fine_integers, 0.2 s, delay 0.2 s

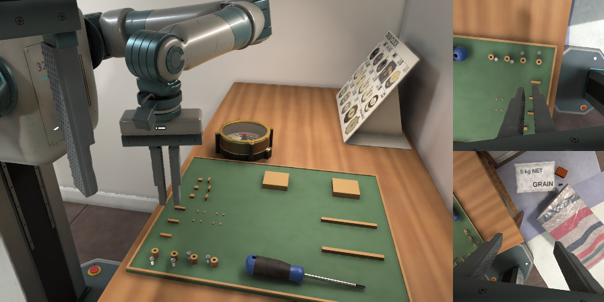R 428 -487 347, 0 0 -100, -58 -81 0, 92. L 408 -156 115, 0 1 -100, -97 -25 0, 13. Base. Camera 626 -665 508, -19 86 -48, 98 21 0
42765,-48738,34715,29893,-9646,-31,9182,40768,-15555,11544,-24751,19226,142,1345,0,0,0

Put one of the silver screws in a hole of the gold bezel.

42762,-48744,34709,29904,-9649,-35,9182,39041,-22348,6375,-23714,20575,106,1345,-1,-13,-3
